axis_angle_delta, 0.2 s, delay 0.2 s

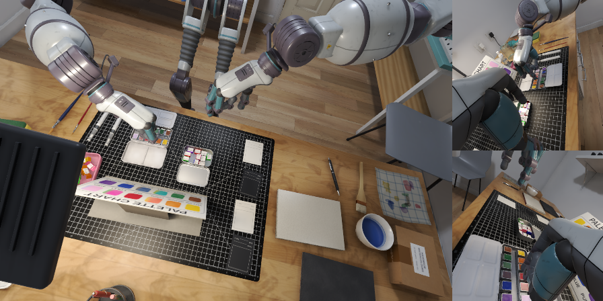R 625 -33 33, 5 20 -98, 28 94 20, 0, tips 30 55 100, 26 61 154, 8 54 93. L 524 176 146, 1 -1 -100, -58 82 -1, 53, tips 22 -7 153, 21 -108 154, 9 -55 93. Base. Camera 947 178 654, -49 5 -87, -21 96 17

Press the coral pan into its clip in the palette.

right position: 0.0 -0.2 -0.2; rotation: -0.89 -0.45 0.00 0.6; thumb: -0.1 0.1 0.0; index: 0.0 -0.1 0.0; middle: 0.0 0.0 0.1
left position: 0.0 0.0 0.0; gripper: 5.3; thumb: 0.0 0.0 0.0; index: 0.0 0.0 0.0; middle: 0.0 0.0 0.0
base: 0.0 0.0 0.0
